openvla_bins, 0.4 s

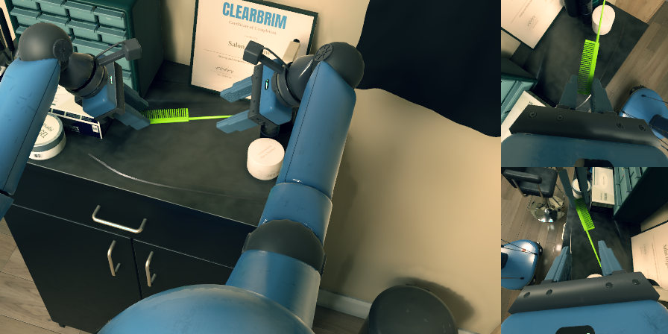R -37 -96 1004, -74 22 64, 9 -91 40, 50. L -197 -94 1042, 45 35 82, 16 88 -46, 27. Camera 935, 6 -62 -78

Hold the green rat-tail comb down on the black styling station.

128 128 128 128 128 128 136 159 128 125 140 152 166 0
